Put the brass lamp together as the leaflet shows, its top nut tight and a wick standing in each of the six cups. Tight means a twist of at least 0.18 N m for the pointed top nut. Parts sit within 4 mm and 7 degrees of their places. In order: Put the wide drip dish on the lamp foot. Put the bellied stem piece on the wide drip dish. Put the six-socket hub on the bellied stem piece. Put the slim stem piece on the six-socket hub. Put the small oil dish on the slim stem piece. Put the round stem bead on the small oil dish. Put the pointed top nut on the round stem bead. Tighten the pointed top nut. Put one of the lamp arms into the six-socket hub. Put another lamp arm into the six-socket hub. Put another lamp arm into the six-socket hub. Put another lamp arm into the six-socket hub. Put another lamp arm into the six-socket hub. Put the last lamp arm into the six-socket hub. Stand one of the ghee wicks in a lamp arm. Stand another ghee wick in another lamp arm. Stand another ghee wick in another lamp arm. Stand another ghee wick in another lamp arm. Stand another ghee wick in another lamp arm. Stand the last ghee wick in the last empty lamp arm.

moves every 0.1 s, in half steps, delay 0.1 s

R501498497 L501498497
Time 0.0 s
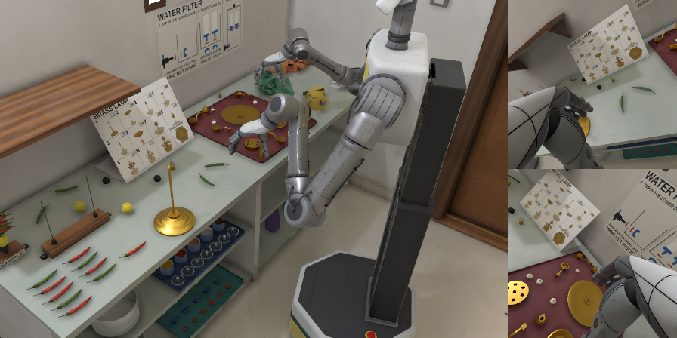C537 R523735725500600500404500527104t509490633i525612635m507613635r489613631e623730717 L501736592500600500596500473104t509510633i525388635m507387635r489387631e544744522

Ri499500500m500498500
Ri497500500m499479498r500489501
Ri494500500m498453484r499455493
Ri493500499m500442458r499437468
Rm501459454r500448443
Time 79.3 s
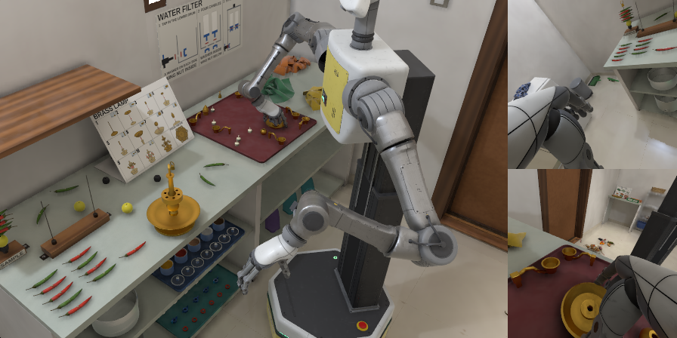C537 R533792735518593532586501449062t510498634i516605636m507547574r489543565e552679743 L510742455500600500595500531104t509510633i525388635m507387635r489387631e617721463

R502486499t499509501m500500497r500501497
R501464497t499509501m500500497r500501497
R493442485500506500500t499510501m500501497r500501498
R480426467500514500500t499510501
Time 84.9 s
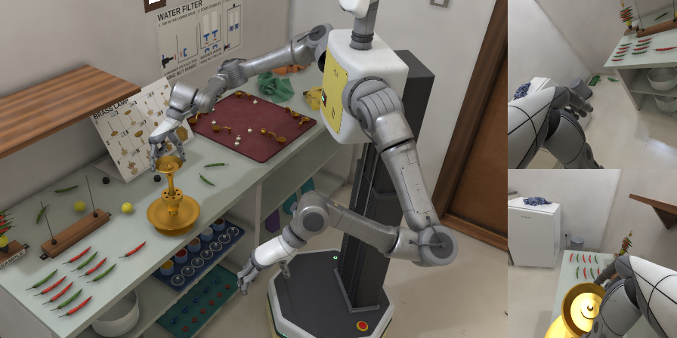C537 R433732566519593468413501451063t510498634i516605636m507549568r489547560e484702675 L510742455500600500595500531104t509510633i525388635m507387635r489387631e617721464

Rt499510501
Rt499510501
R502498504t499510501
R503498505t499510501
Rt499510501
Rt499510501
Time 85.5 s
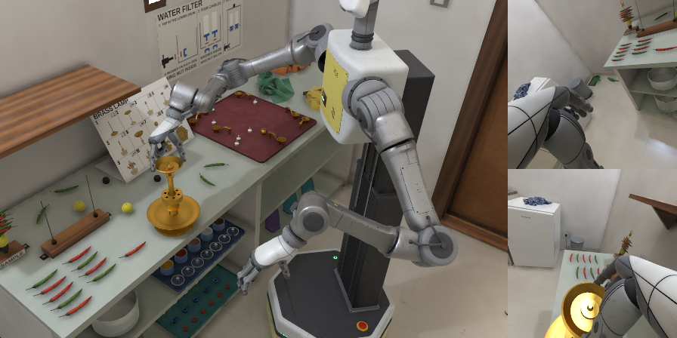C537 R433732567519593468413501451063t510498634i516605636m507549568r489547560e484702675 L510742455500600500595500531104t509510633i525388635m507387635r489387631e617721464

Rt499510501
R501502502t499510501
R503520503501500502500t499510501
R503538503502500504500t499510501
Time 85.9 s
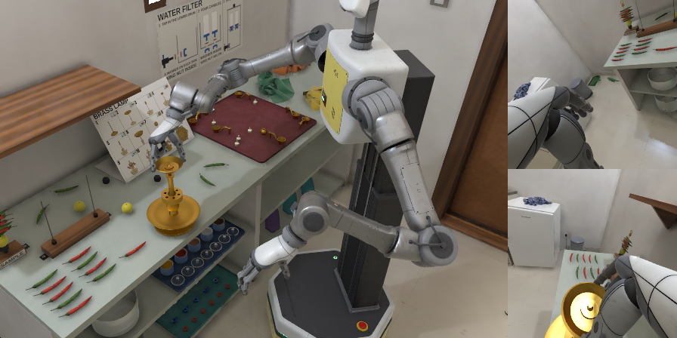C537 R433734567519593468413501451063t510498634i516605636m507549568r489547560e484703675 L510742455500600500595500531104t509510633i525388635m507387635r489387631e617721464

R502536504t499510501
R502524504t499510501
R503512503t499510501
Rt498510501
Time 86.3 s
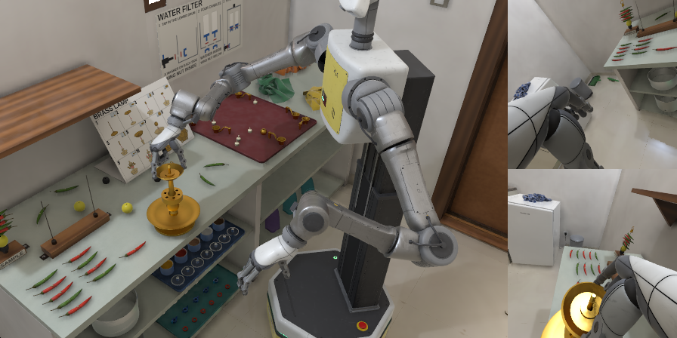C537 R433740567518593468413500451063t510498634i516605636m507549568r489547560e486706674 L510742455500600500595500531104t509510633i525388635m507387635r489387631e617721464

Rt498509501
Rt498509501
Rt499507501i500493501
Rt500502500i500498500
Rt500499500i500501500
hold
R501498502t500499500
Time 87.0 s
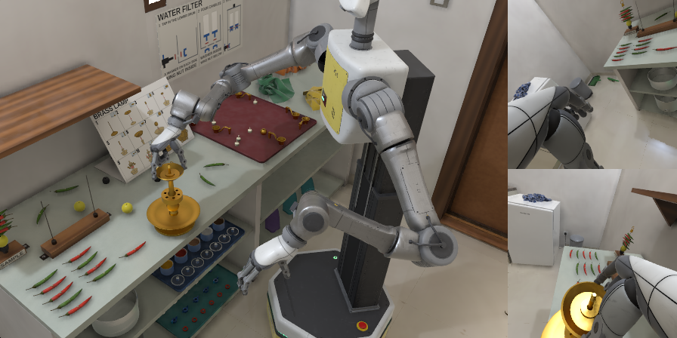C537 R433740567518593468413500451065t510497634i516607635m507549568r489547560e486707674 L510742455500600500595500531104t509510633i525388635m507387635r489387631e617721464

Rt500499500i500500501
Rt499497500i500502500
Rt499494499i500505499m500499504r500499503
Rm500498507r500499506
Rm500498508r500499506
Rm500499507r500499506
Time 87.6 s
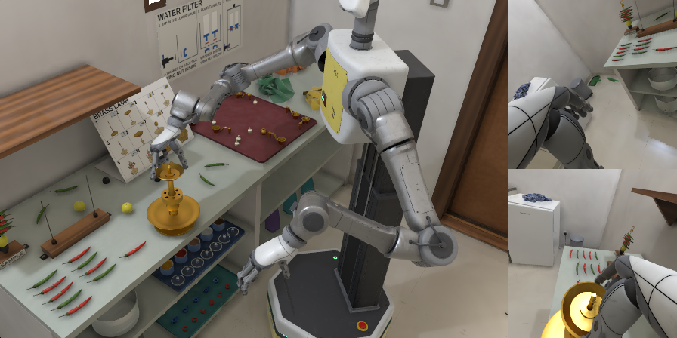C537 R433740567518593468413500451072t509491633i516611635m507548571r489546563e486706674 L510742455500600500595500531104t509510633i525388635m507387635r489387631e617721464

Rm500500505r500498505
hold
Rm500500502r500499502
hold
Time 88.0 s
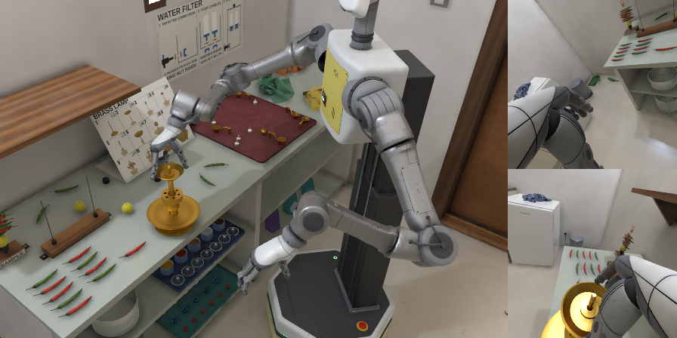C537 R433740567518593468413500451073t509490633i516611635m507547580r489543571e486706674 L510742455500600500595500531104t509510633i525388635m507387635r489387631e617721464

Rm500500501
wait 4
R502496504
R497484512
R490468522
R484460536
R479462545
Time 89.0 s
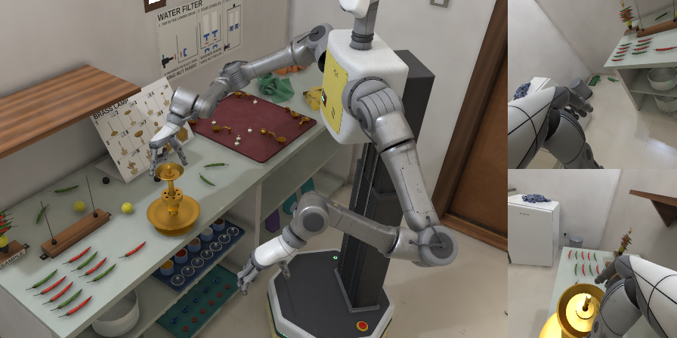C537 R432737569518593468413500451073t509490633i516611635m507547580r489543571e486704676 L510742455500600500595500531104t509510633i525388635m507387635r489387631e617721464

R480470542e492468526
R484478532
R492488517
hold
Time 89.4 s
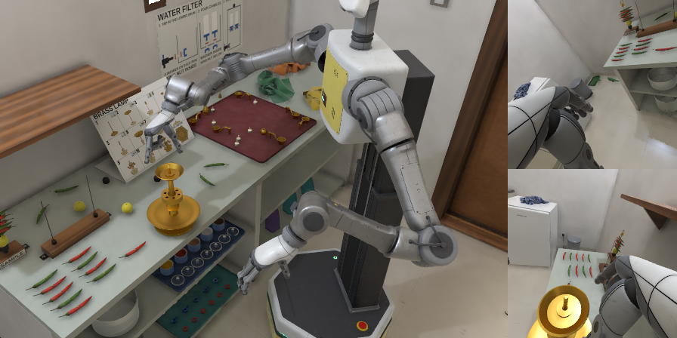C537 R427730577518593468413500451073t509490633i516611635m507547580r489543571e484698682 L510742455500600500595500531104t509510633i525388635m507387635r489387631e617721464

hold
R515498522500496500500t501505501i500498501
R530498546500490500500t501508501i500495501
R545498569500486500500t502510501i500491501
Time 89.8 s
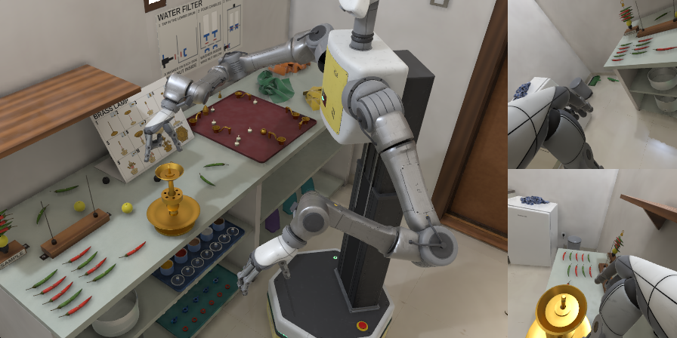C537 R428730579518593469413500450071t509491633i516611635m507547580r489543571e485698684 L510742454500600500595500531104t509510633i525388635m507387635r489387631e617721464

R557498586500480500500t502510500i500490500
R565500598499478498500t502510500i500490500
R567504601499476498500t502510500i500490500
R567508601501476497500t502511500i500490500
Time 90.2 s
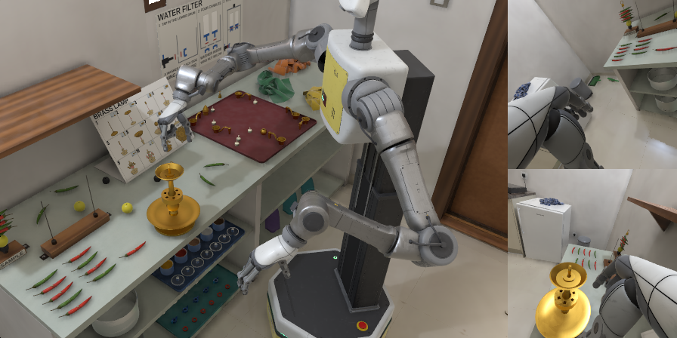C537 R441730599522593472422500437049t511506634i517597636m507547580r489543571e498693708 L510742455500600500595500531104t509510633i525388635m507387635r489387631e617721464

R568510601501476497500t501504500i500490500
R568516601499476498500t500503500i500497500m500500499
R567518601499476498500t500499500m500501500
R567522601501476497500t501503500i500498500m500501500
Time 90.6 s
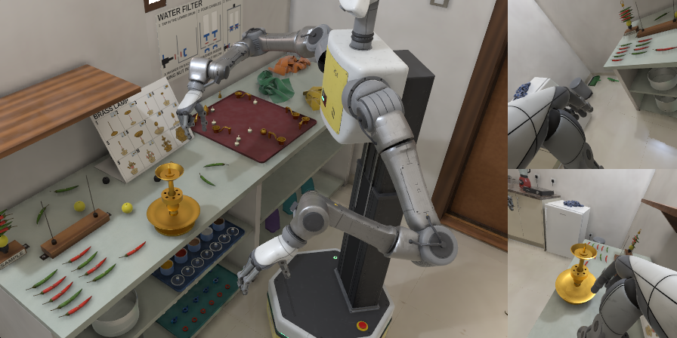C537 R454733618526593476433499426038t512513634i517587636m507547580r489543571e509686722 L510742455500600500595500531104t509510633i525388635m507387635r489387631e617721464

R568524599501476497500m500500501
R567528597500476496500
R567530597500478496500t499500500i500498500
R565532598499478498500t500504500i500493499m500500498r500500499
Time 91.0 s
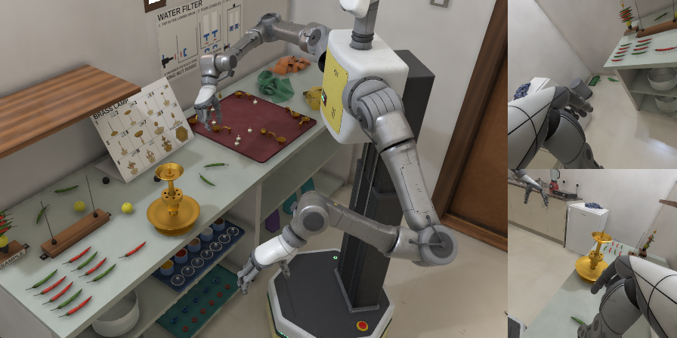C537 R468738640530593481447500415035t513515634i517585636m507547581r489543571e524675735 L510742455500600500595500531104t509510633i525388635m507387635r489387631e617721464

R565536598499476498500t500501500i500500499m500500499r500500501
R566540595501476497500i500502500r500500501
R565542593501478497500m500500501
R563542594501478497500e534476511
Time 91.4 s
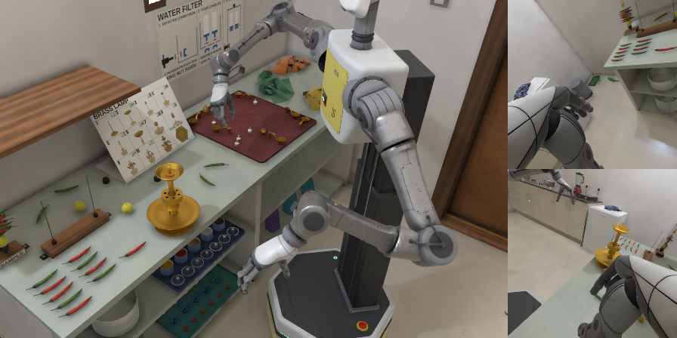C537 R482746662534593485462499408032t513517634i517584635m507547579r489543572e537666741 L510742455500600500595500531104t509510633i525388635m507387635r489387631e617721464

R563544594502478499500e530480508
R564548592502478499500e525486506
R564550592501478497500
R562552591501478497500
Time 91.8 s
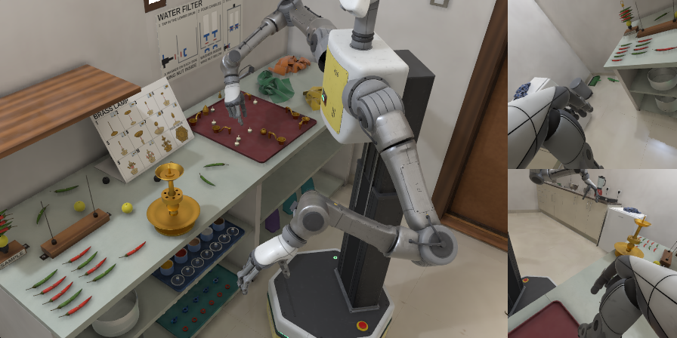C537 R496756682535593491477500403033t513517634i517585635m507547580r489543572e545661743 L510742455500600500595500531104t509510633i525388635m507387635r489387631e617721464

R562554591502478499500
R563556590502478499500
R562558586502478499500
R554562574502482499500
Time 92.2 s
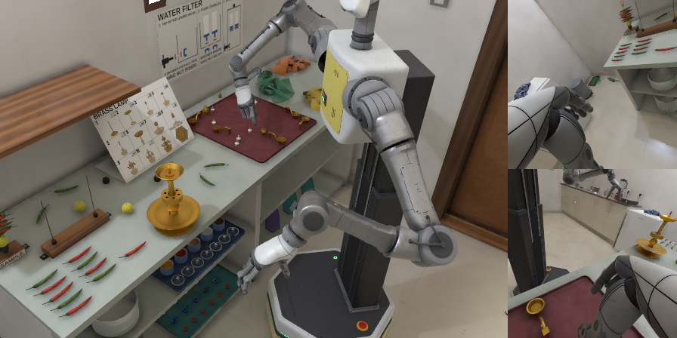C537 R509768702537593497493500400033t513516634i517585635m507547580r489543572e549663744 L510742455500600500595500531104t509510633i525388635m507387635r489387631e617721463

R543564560502486499500
R525556535502490499500
R511544515
R503524503
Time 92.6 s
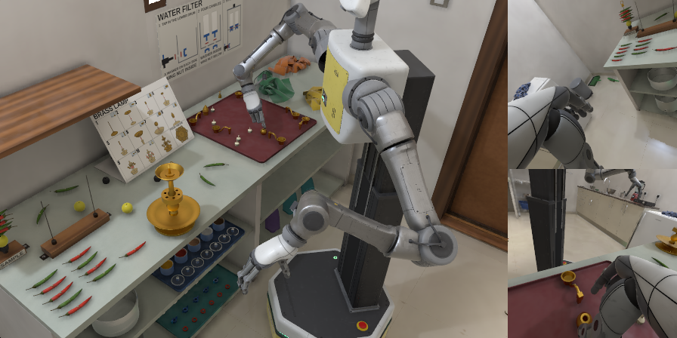C537 R517781715537593501503499400033t513516634i517585636m507547580r489543572e552672744 L510742455500600500595500531104t509510633i525388635m507387635r489387631e617721463

hold
R504500498
hold
R502498499
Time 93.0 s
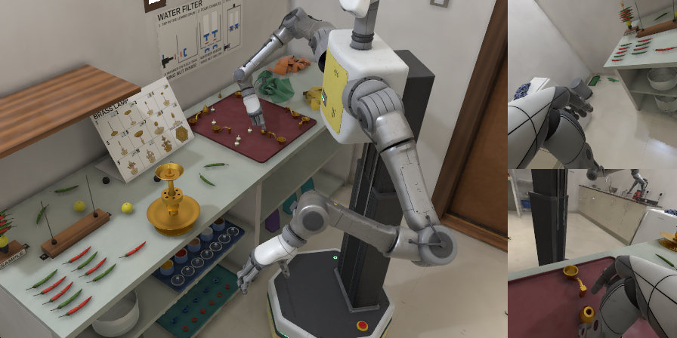C537 R518785716537593501504500400033t513516634i517585636m507547580r489543572e552675744 L510742455500600500595500531104t509510633i525388635m507387635r489387631e617721463

hold
R499498498
hold
R501498497
hold
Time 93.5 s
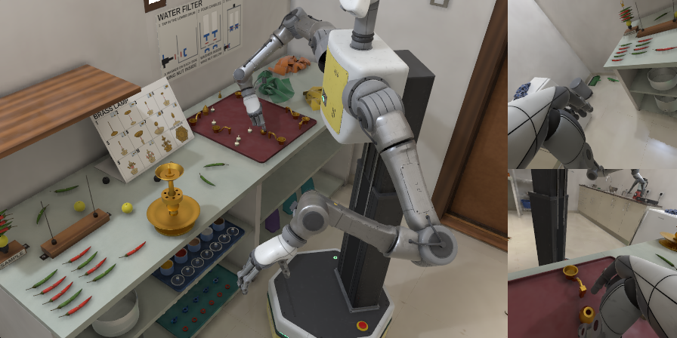C537 R517784716537593502504500400033t513516634i517585635m507547580r489543572e552675744 L510742455500600500595500531104t509510633i525388635m507387635r489387631e617721463

hold
R502516499t500502500i499498500
R500532500t501505500i500495500
R501534502i500495500
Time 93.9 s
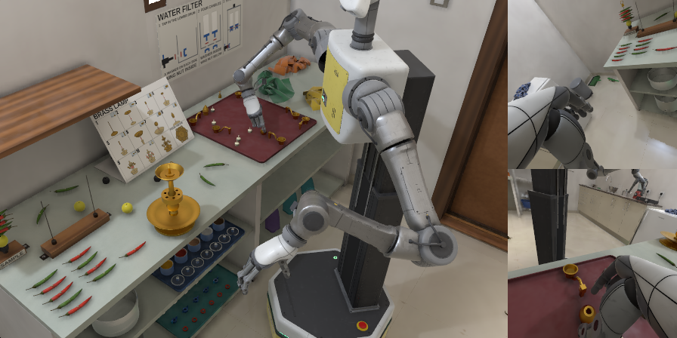C537 R517787715537593501504500400032t513517634i516584636m507547580r489543572e552676743 L510742455500600500595500531104t509510633i525388635m507387635r489387631e617721463

R502530499i500495500
R502518499t501503500i500495500
Ri500495500
R502498499500500500500t501503500i500494500
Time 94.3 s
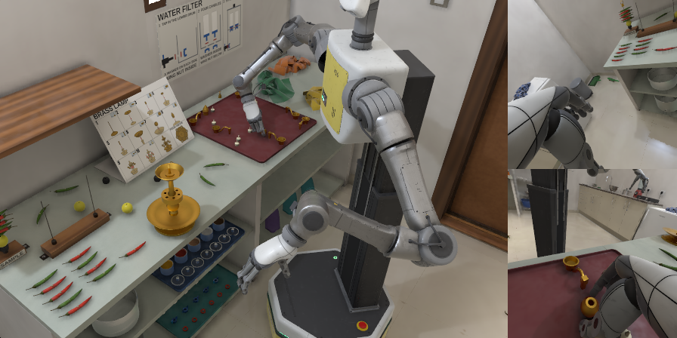C537 R517792715537593501504500400023t514523634i516577636m507547580r489543572e551683742 L510742455500600500595500531104t509510633i525388635m507387635r489387631e617721463

Rt501504500i500494500
Ri500494500
Rt501504500i500494500
R503498501t501504500i500500499
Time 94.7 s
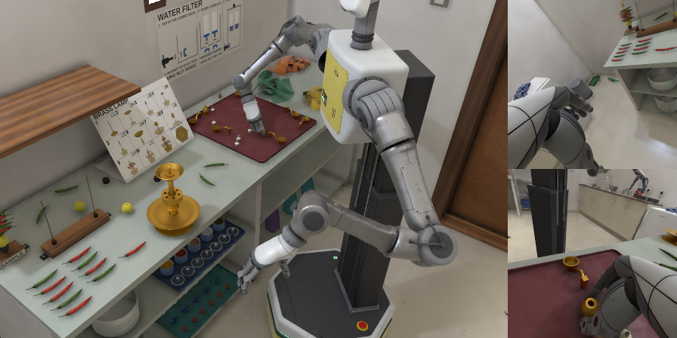C537 R517792715538593501504500400017t514526634i517572636m507547580r489543572e551683742 L510742455500600500595500531104t509510633i525388635m507387635r489387631e617721463

Ri500495498r500500499
Rt501511497i502486496m500500497r500500497
Rt501518495i503479494
Rt501521494i503479493m500500496r500500497
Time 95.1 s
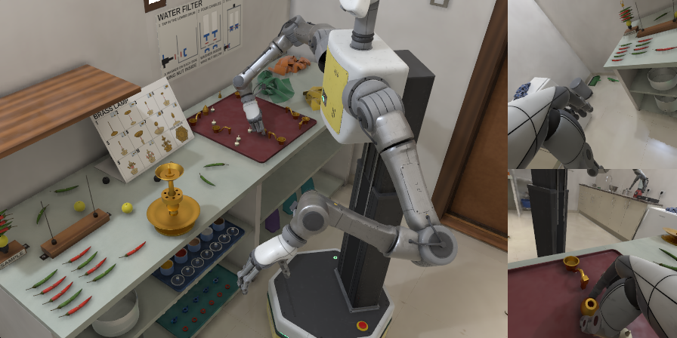C537 R517792716538593501504500400015t515527634i517569635m507547578r489543569e551683742 L510742455500600500595500531104t509510633i525388635m507387635r489387631e617721463

Rt502522494m500500497r500500497
R501484497t502522494m500500497r500500497
R500460496t502522494m500500497r500500497e499462507
R493438485500504500500t502522494m500500497r500500497e493442510
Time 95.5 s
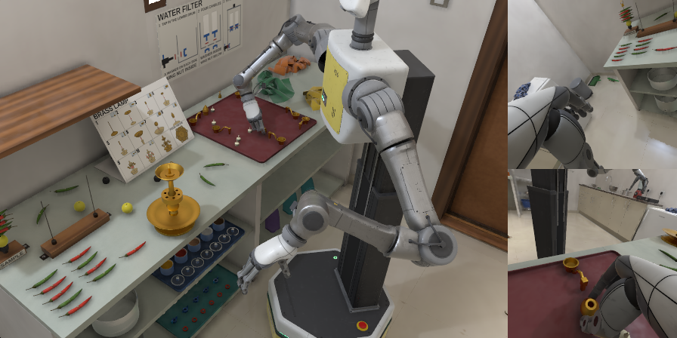C537 R517790715537593501504500400015t515527634i516569635m507547575r489543566e551682742 L510742455500600500595500531104t509510633i525388635m507387635r489387631e617721463

R482424466500508500500t501522494m500500497r500501497
R468420444502512499500t501522494m500500497r500501497
R456424423502516499500t501522494m500500497
R449430409500520500500t501522494m500500497r500501498
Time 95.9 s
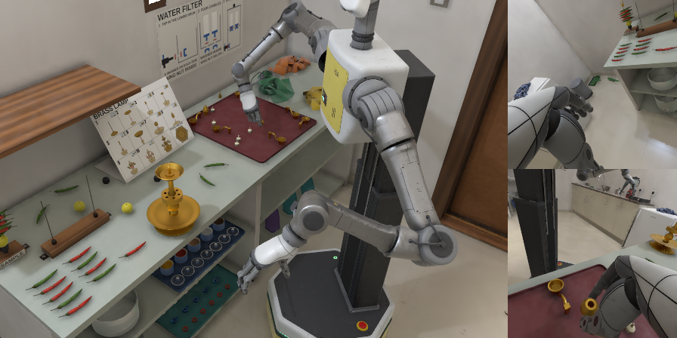C537 R512774706538593500497502400015t515527634i516569635m507548571r489544562e550668744 L510742455500600500595500531104t509510633i525388635m507387635r489387631e617721464

R448434407498522501500t501522494m500501498
R446436406498522501500t501522494m500501498r500501499
R446436406500522500500t501522494r499502499
R445438404500522500500t501522494
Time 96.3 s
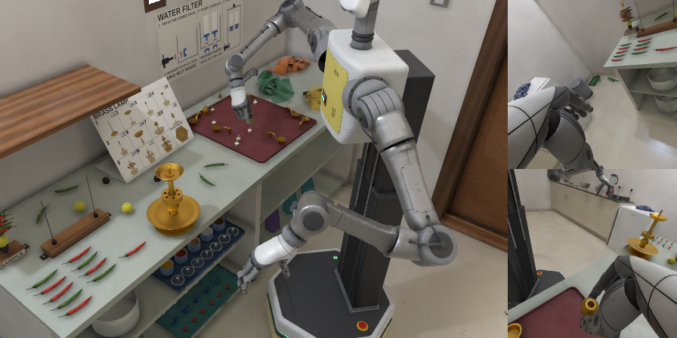C537 R500760685537593495481502402015t515527634i516569635m507548568r489546561e546663744 L510742455500600500595500531104t509510633i525388635m507387635r489387631e617721464

R444440402500522500500t501522494
R444444402501522502500t501522494
R444446402499522503500t501522494
R443446401498522501500t501522494
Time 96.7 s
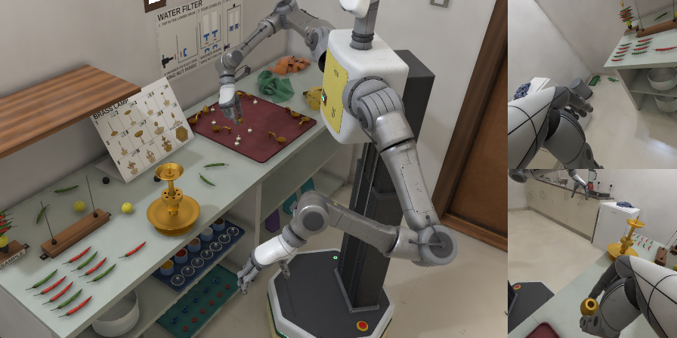C537 R488748664536593490466504406015t515527634i516569635m507548567r488547560e540664742 L510742455500600500595500531104t509510633i525388635m507387635r489387631e617721464

R442450399498522501500t501522494i503480494e443530478
R441452397501524502500t501522494
R441454397501524502500t501522494
R441458397499524503500t501521494
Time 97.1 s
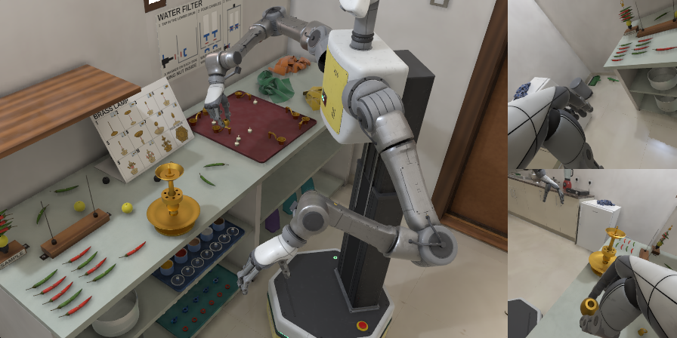C537 R475737641535593485450505413015t515527634i516569635m507548567r488547560e527671737 L510742455500600500595500531104t509510633i525388635m507387635r489387631e617721463

R441460397499524503500t501521494
R441462395500524500500t501521494
R438466394501524502500t501521494
R438470394501524502500t501521494
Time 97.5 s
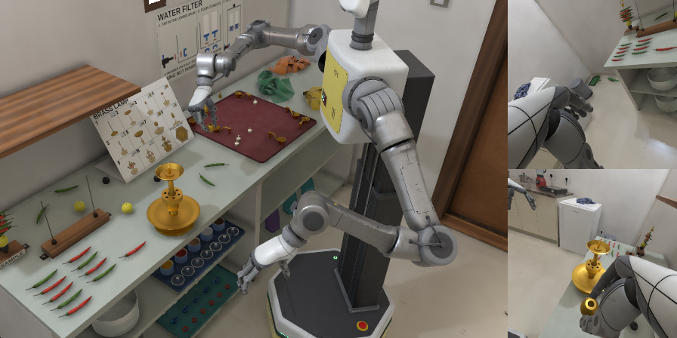C537 R460728615532593479434506425015t515527634i516569635m507548567r488547560e506683721 L510742455500600500595500531104t509510633i525388635m507387635r489387631e617721463

R440472393501524502500t501521494
R439476392501524502500t501521494
R439482392501524502500t501521494
R440486393499524503500t501521494
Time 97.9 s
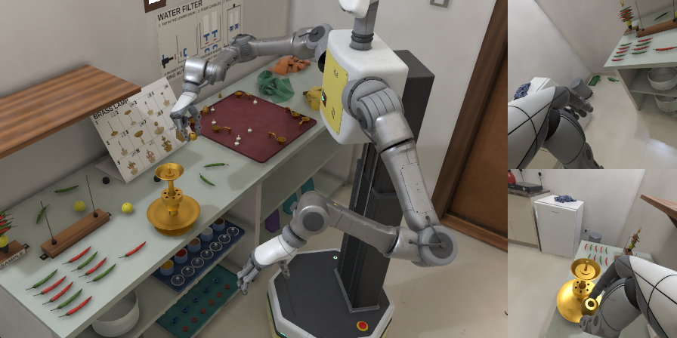C537 R446723592529592475422507437015t515527634i516569635m507548567r488547560e490690700 L510742455500600500595500531104t509510633i525388635m507387635r489387631e617721463

R442492399499522503500t501521494
R449498409501516502500t501521494
R458508423t501521494
R467516443t501521494
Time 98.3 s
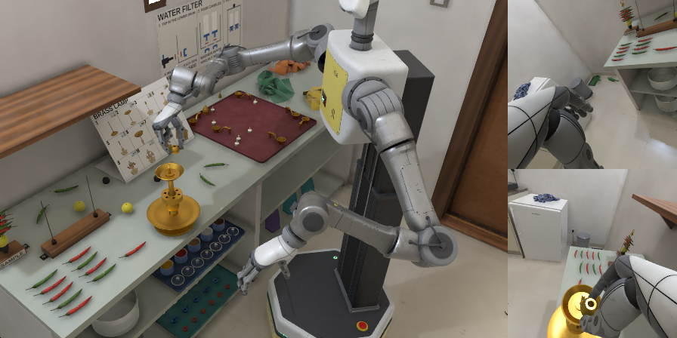C537 R435723571526592472416508446015t515527634i516569635m507548567r488547560e480692679 L510742455500600500595500531104t509510633i525388635m507387635r489387631e617721464

R481522469t501521494
R492520488t500521494
Rt500521494
Rt500521494
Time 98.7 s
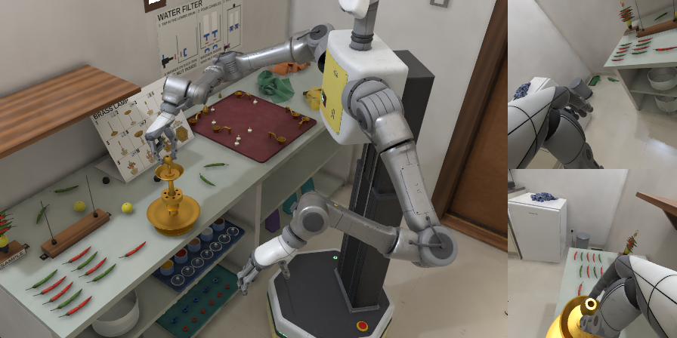C537 R432727566525593472416507446015t515527634i516569635m507548567r488547560e480694674 L510742455500600500595500531104t509510633i525388635m507387635r489387631e617721464

Rt500521494
Rt500521494
Rt500521494
Rt500521494
R504500505t500521494
